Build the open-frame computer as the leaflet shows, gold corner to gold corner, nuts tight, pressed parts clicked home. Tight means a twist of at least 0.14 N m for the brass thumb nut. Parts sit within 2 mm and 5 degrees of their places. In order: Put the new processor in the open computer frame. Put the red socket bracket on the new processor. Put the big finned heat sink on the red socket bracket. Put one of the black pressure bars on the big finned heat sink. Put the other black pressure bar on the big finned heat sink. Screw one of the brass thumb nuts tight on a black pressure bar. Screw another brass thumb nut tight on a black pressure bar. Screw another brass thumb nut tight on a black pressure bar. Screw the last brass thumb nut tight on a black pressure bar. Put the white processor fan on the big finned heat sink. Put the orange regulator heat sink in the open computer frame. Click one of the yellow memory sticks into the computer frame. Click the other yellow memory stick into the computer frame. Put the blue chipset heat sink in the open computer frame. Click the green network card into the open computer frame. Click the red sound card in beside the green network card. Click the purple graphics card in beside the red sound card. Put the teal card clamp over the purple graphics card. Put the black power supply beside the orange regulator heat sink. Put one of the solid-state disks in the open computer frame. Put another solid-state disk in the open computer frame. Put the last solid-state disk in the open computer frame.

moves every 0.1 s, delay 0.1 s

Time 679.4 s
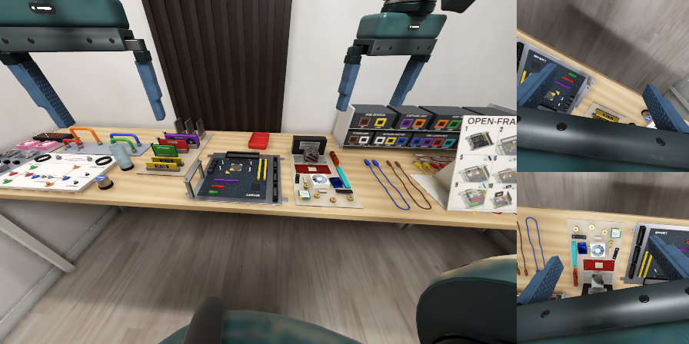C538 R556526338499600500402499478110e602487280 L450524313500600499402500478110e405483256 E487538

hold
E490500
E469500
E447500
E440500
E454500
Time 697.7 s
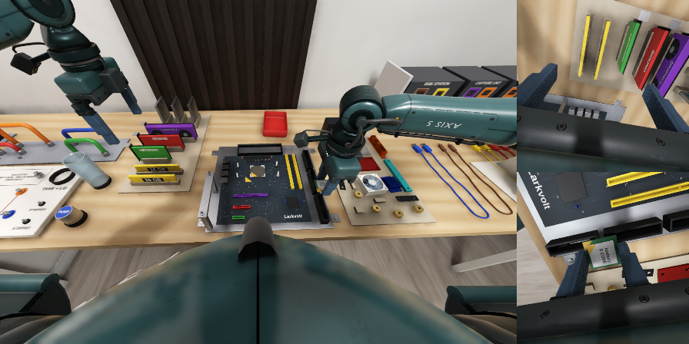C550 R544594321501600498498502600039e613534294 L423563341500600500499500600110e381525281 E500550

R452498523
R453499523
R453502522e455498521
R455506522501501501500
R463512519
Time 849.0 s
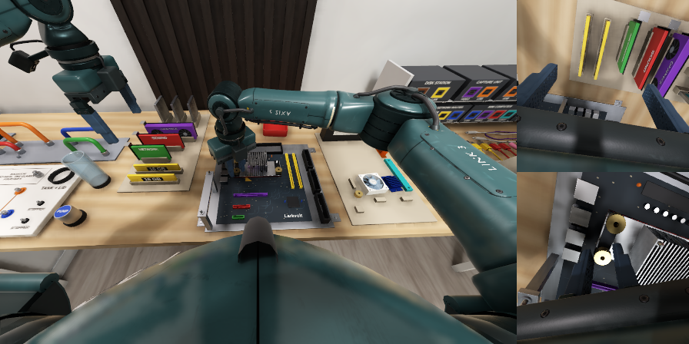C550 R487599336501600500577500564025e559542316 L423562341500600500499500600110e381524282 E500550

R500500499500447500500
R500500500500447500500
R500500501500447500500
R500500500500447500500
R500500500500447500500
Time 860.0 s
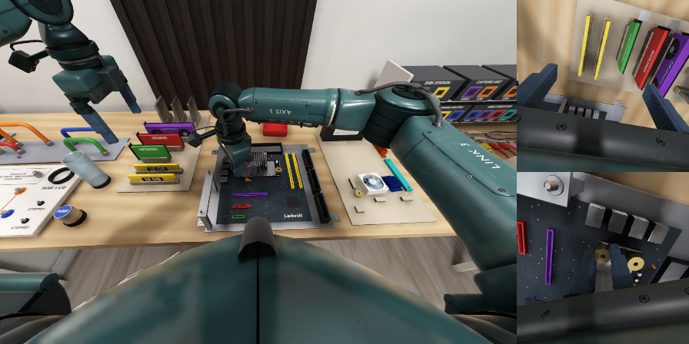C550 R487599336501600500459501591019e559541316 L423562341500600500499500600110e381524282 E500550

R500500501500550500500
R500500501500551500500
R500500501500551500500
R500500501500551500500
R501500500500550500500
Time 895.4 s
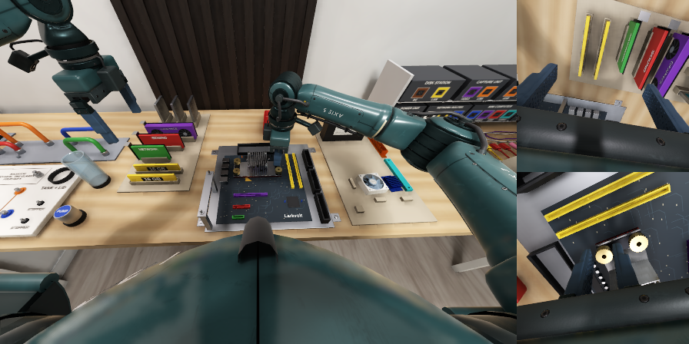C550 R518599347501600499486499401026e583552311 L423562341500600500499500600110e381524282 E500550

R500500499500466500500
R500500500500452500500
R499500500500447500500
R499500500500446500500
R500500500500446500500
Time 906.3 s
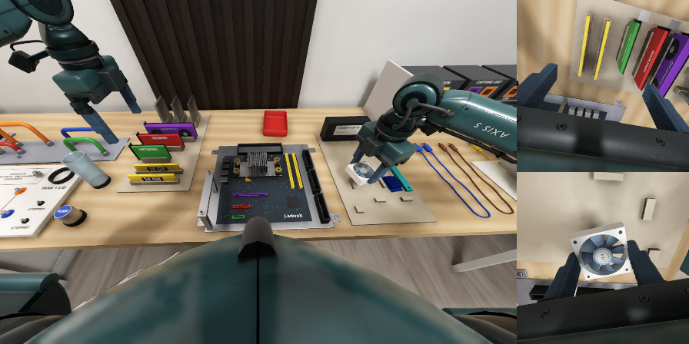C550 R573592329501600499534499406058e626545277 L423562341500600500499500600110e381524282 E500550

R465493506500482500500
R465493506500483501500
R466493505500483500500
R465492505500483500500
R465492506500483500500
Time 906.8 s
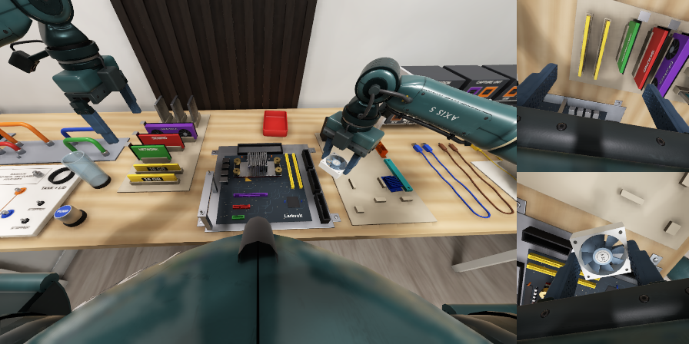C550 R554588333501600499564499423058e615545292 L423562341500600500499500600110e381524281 E500550

R465492506500483500500
R465493505501483501500
R465493505501482501500
R465493505500482500500e472489518
R465493505500483500500e473482516
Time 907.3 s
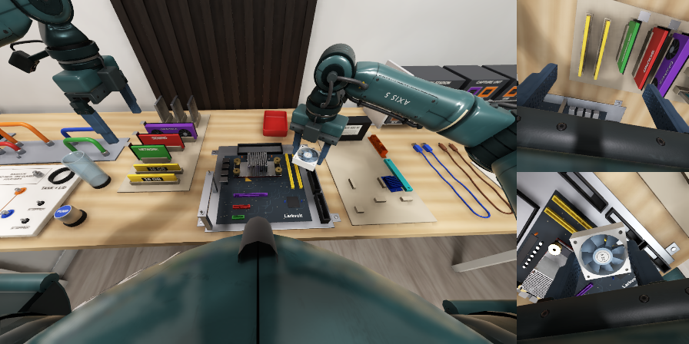C550 R534584336501600500586499449058e600544304 L423562341500600500499500600110e381524282 E500550

R466493506500483500500e471484515
R466494506500483500500e470491513
R465495505500482500500e468497512
R465497505501483500500
R470502505500485501500
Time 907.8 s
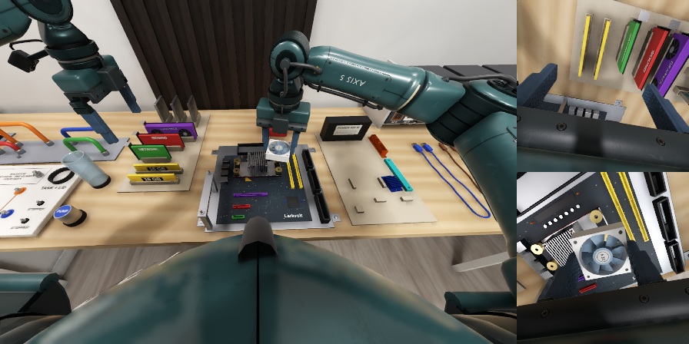C550 R515580339501600499598498480058e583537312 L423562341500600500499500600110e381524282 E500550

R476506504500488501500
R483510503500492500500
R489510502501494500500
R495506501
R499502500
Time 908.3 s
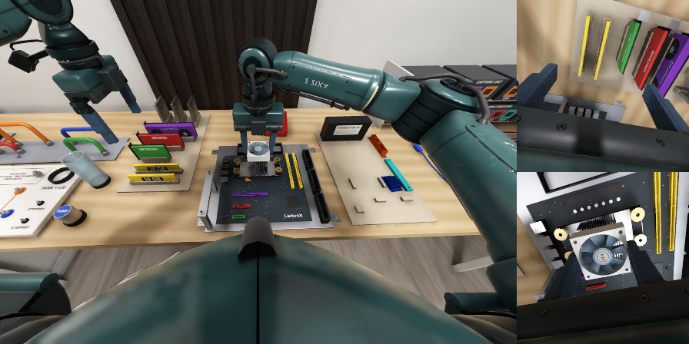C550 R503584341501600500600499501058e572538315 L423562341500600500499500600110e381524282 E500550

hold
hold
R500502499499500500500
R499505499
R499506499
R500506500
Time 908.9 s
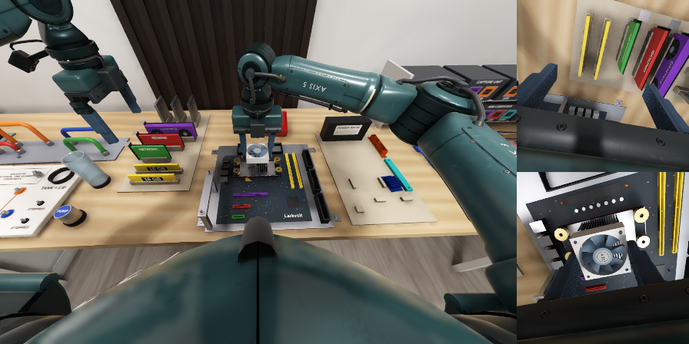C550 R502585341501600499600499502058e572539315 L423562341500600500499500600110e381524282 E500550

R500505500
R500505500
R500503500
hold
hold
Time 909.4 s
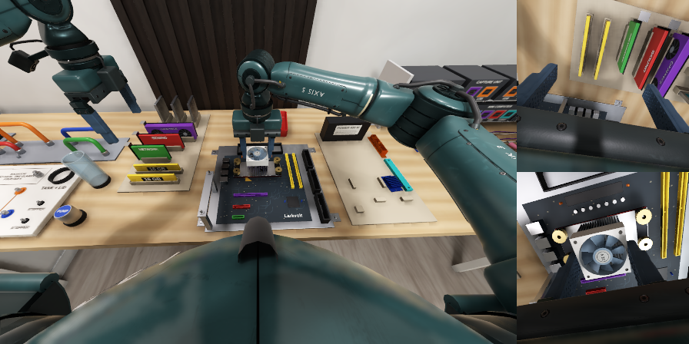C550 R503588341501600500600499502058e572541315 L423562341500600500499500600110e381524282 E500550

R500506500
R500509500
R500513500
R500517500
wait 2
R500511500
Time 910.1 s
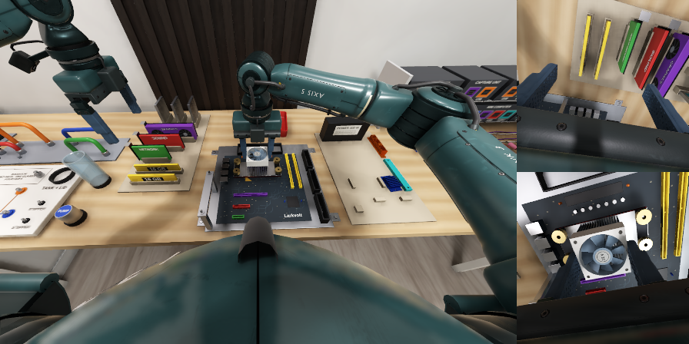C550 R502588342501600500600499502058e572541315 L423562341500600500499500600110e381524282 E500550

R500506500
R500502500
R500499500
R500498500
hold
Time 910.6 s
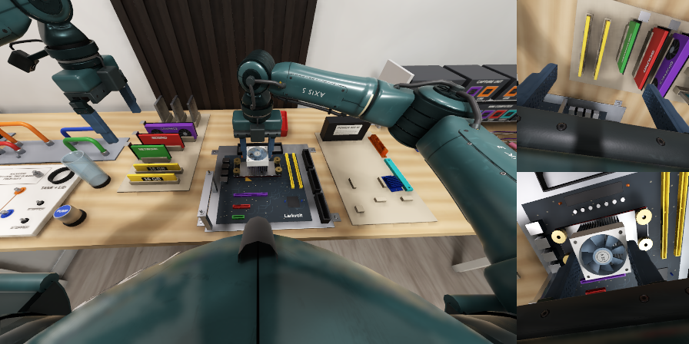C550 R503588341501600500600499502058e572541315 L423562341500600500499500600110e381524281 E500550

hold
R499499500
R499500500500500500510
R499500500500500500506
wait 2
R501499500
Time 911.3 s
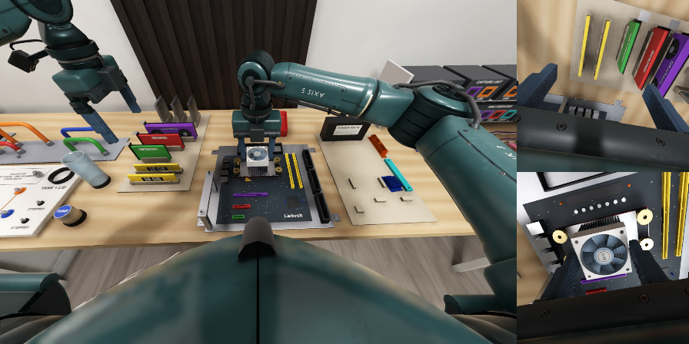C550 R502588341501600500600499502064e572541315 L423562341500600500499500600110e381524282 E500550

R501491500
R503483501
R515480504
R529482508
R541489512
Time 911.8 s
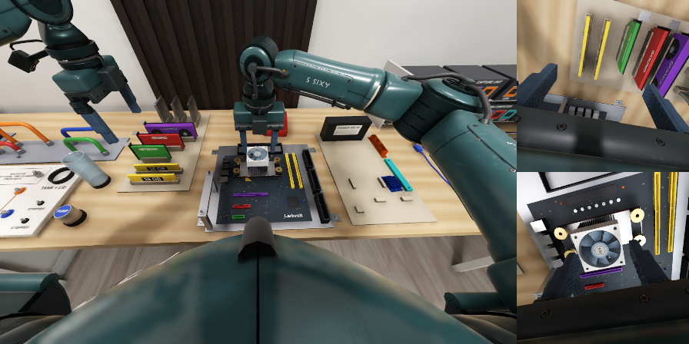C550 R505582342501600500600499502064e574538315 L423562341500600500499500600110e381524282 E500550

R548498513500500500465
R551504514
R550507514
R550509514
R551510515
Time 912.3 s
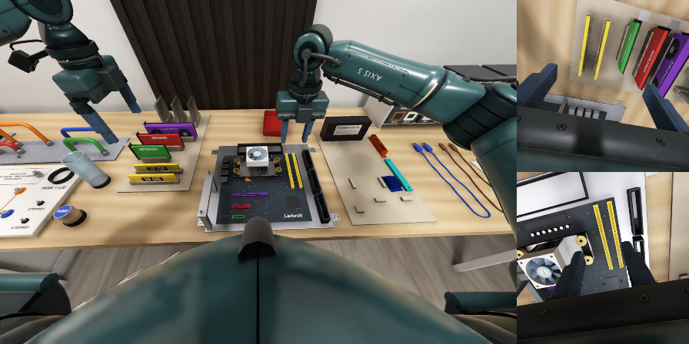C550 R531580348500600500600500502043e593538308 L423562341500600500499500600110e381524281 E500550

R551510515
R550510514
R550510514
R550511514500499499500
R550511514
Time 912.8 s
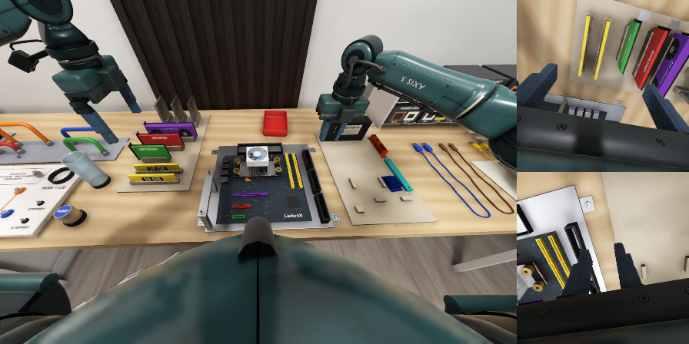C550 R559586356500600499600500502029e607540299 L423562341500600500499500600110e381524282 E500550

R550510514
R551510515
R550511515
R549511514500500500500
R549510513
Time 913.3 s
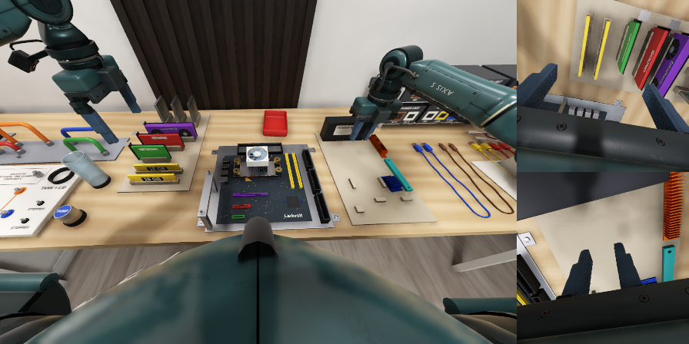C550 R587592364500600499600500503029e613542294 L423562341500600500499500600110e381524281 E500550

R543508512
R534507510
R524505508
R517504505
R508502503
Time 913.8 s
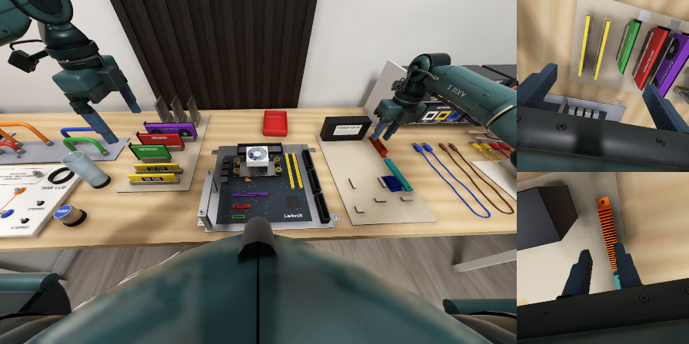C550 R609596369500600499600500503029e612543294 L423562341500600500499500600110e381524281 E500550

R502500501
hold
hold
R500505499
R499510498
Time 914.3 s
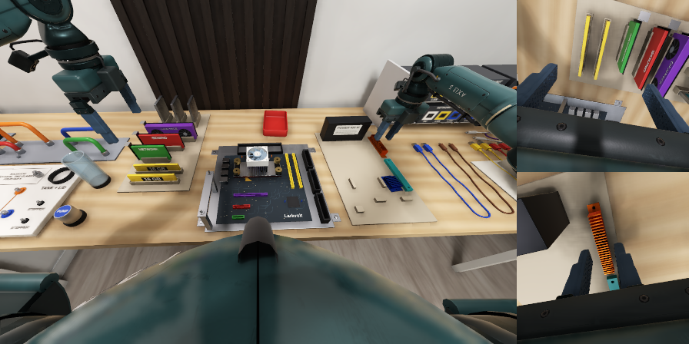C550 R611597370500600499600500503029e612543295 L423562341500600500499500600110e381524282 E500550

R499512498
R500512500
R500511501
R500509500
R500505500
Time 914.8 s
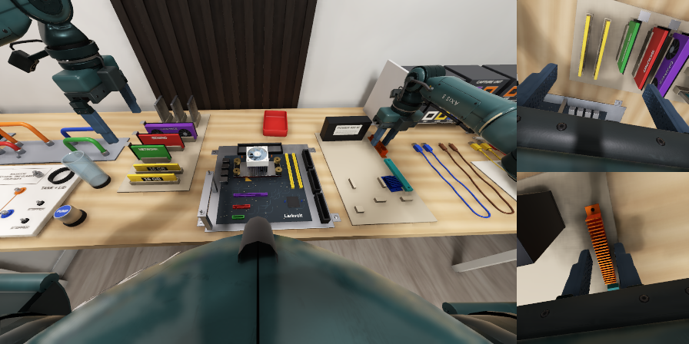C550 R611603369501600499600499503029e612545295 L423562341500600500499500600110e381524281 E500550

R500502500
hold
R500501500500500500470
R500500500
hold
hold
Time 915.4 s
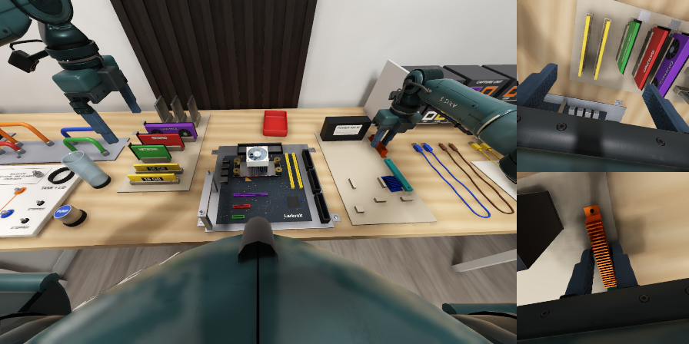C550 R611604369501600499600499503020e612546295 L423562341500600500499500600110e381524282 E500550

hold
hold
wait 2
R500491500
R500480500
R500468500
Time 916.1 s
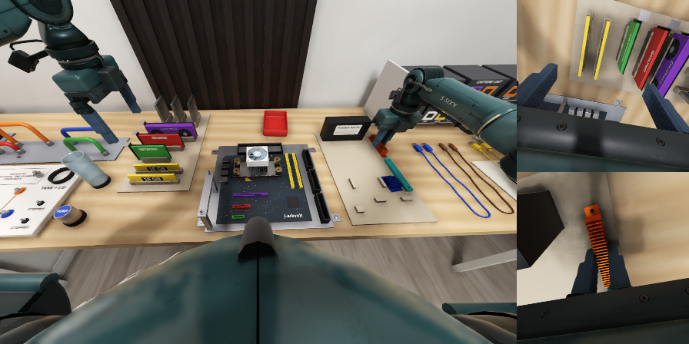C550 R611603369501600499600499503014e612545294 L423562341500600500499500600110e381524281 E500550

R500460500
R496454499500499500500
R489455498500496500500
R475469496499490500500
R463486495499484500500
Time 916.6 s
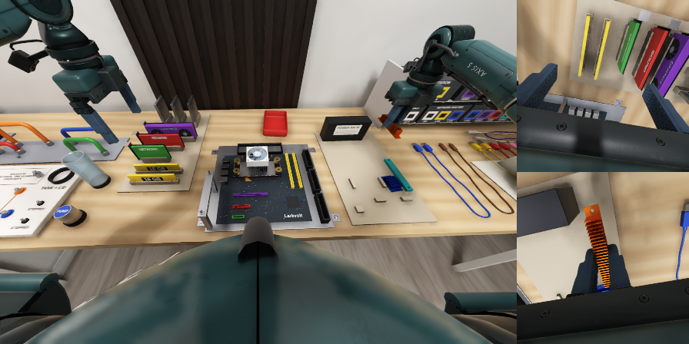C550 R609581369500600500600500505014e612537295 L423562341500600500499500600110e381524282 E500550

R457496495500482500500e497496503
R456499494500482500500
R456500494500482500500
R457501495500482500500
R457502495500482501500
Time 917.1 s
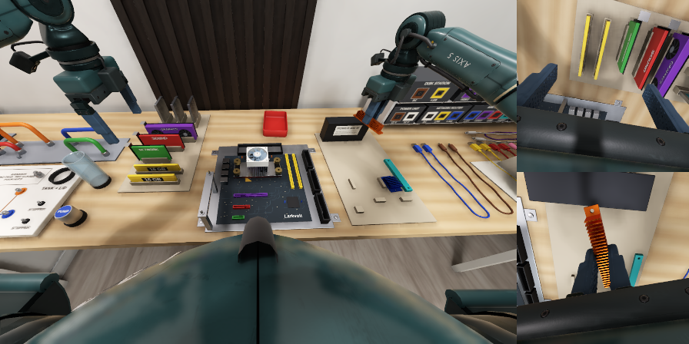C550 R586577366501600499593499537014e610535297 L423563341500600500499500600110e381524282 E500550

R456503494499482501500
R456506494500482500500
R456509494500482500500
R457511494500482500500
R457512495500482500500
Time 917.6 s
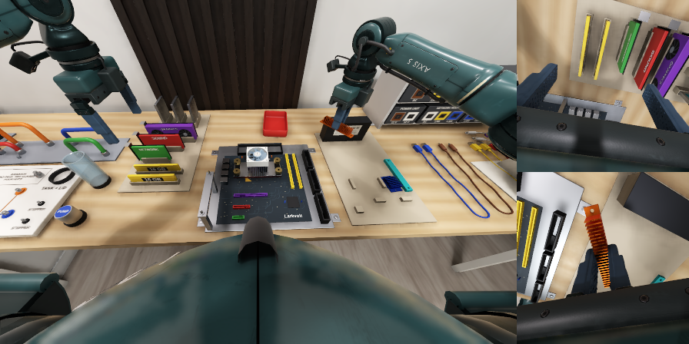C550 R561580364501600499574500567014e603537303 L423563341500600500499500600110e381524281 E500550

R457512495500482500500
R457512495500482501500
R456513494500482501500
R457513494500482500500
R457513495500482500500
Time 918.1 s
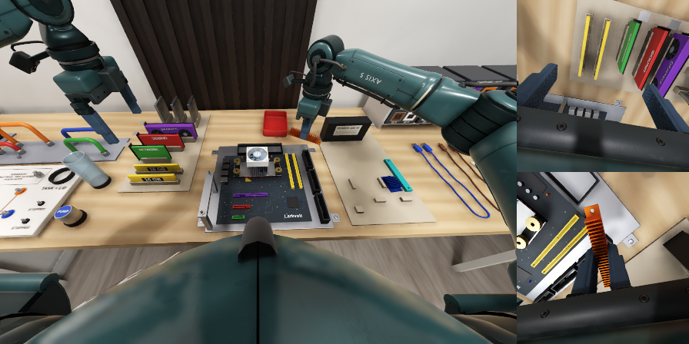C550 R537587361501600500546500589014e591540309 L423563341500600500499500600110e381524281 E500550

R457513495500482500500
R457514494500482500500
R458514494500482500500
R463513495500484501500
R470511497500488501500
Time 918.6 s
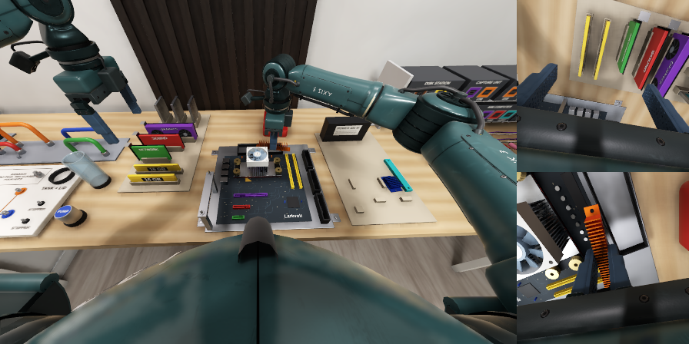C550 R513595358501600499513500599014e573543314 L423563341500600500499500600110e381524281 E500550

R478509498500491500500
R485506498500494500500
R493503499
R498501500500499500500
hold
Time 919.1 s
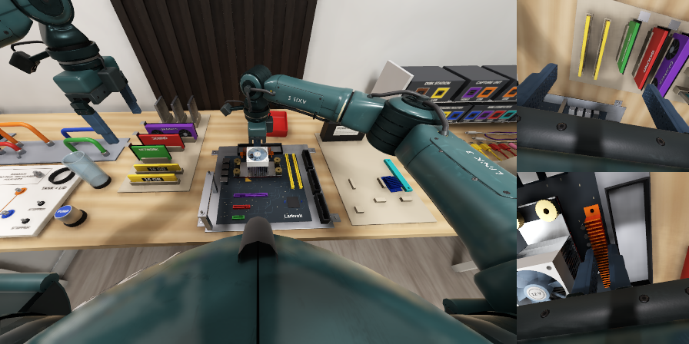C550 R503599357501600499498501600014e564545315 L423563341500600500499500600110e381524281 E500550

hold
R501501499
R501503499
R500506499
R500506500
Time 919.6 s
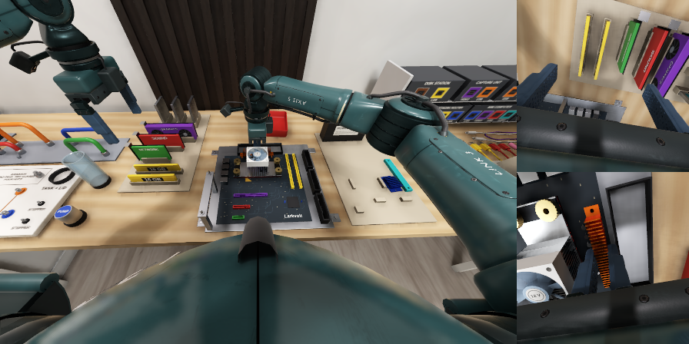C550 R503600357501600499497501600014e564545315 L423563341500600500499500600110e381524281 E500550

R500505500
R500504500
R500504500
hold
hold
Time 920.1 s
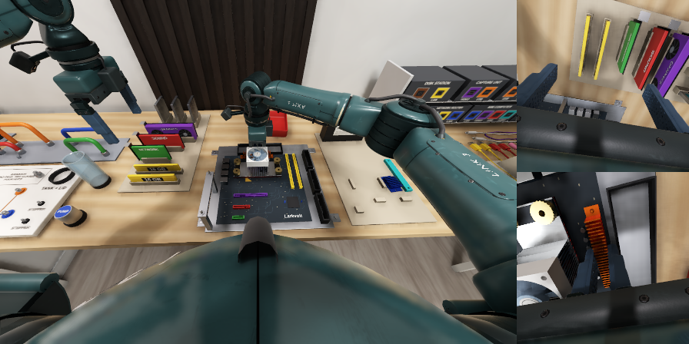C550 R503602357501600499497501600014e564547315 L423563341500600500499500600110e381524282 E500550

R500505500
R500509500
R500513500
R500517500
R500517500500500500500
hold
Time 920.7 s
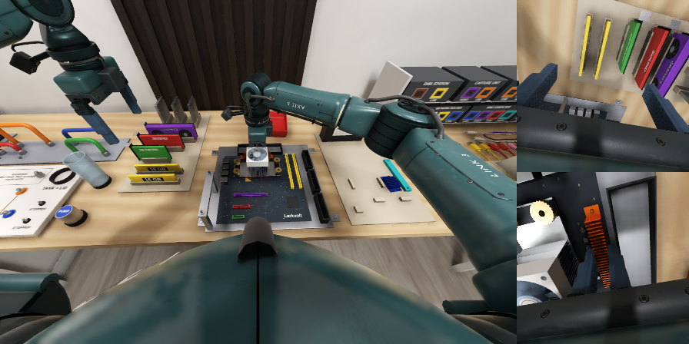C550 R502603357501600500497500600014e564547316 L423563341500600500499500600110e381524282 E500550

R500512500
R500506500
R500503500
R500500500
R500499500
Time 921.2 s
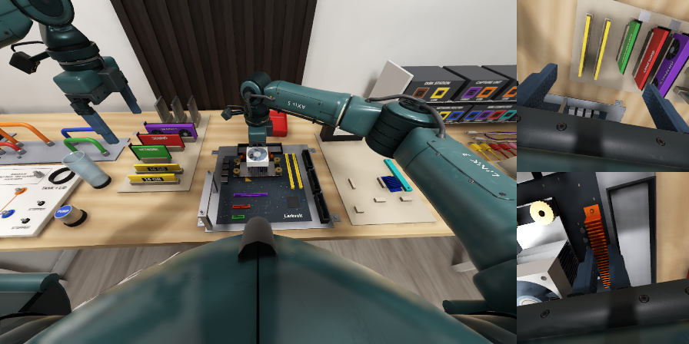C550 R503602357501600500497500600014e565547315 L423563341500600500499500600110e381524282 E500550

hold
hold
R500495500
R500491500
R500493500
hold
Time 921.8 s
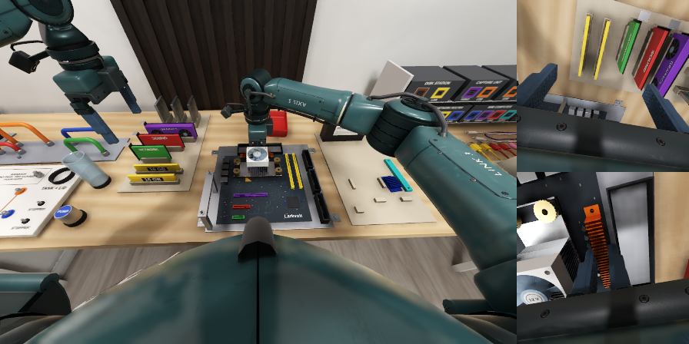C550 R503600357501600500497500600014e565546315 L423563341500600500499500600110e381524281 E500550

hold
R500501500
R500502500
R500504500
R500506500
R500506500
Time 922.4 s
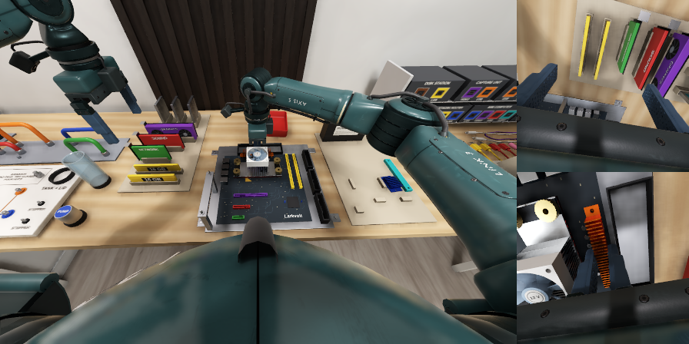C550 R503600357501600500497500600014e565546315 L423563341500600500499500600110e381524281 E500550

R500504500
R500503500
hold
hold
R500507500
R500513500
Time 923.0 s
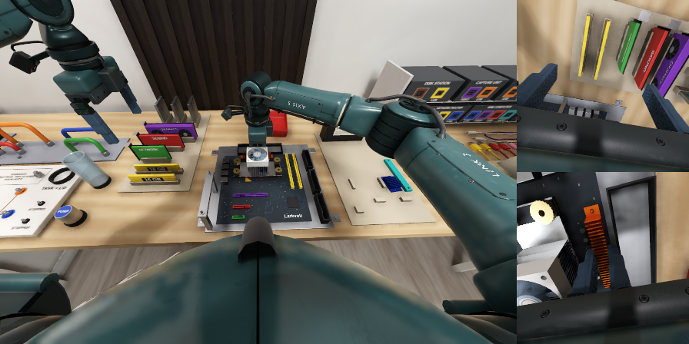C550 R503602357501600500497500600014e565547315 L423563341500600500499500600110e381524282 E500550

R500518500
R500522500
R500523500
R500521500
R500515500
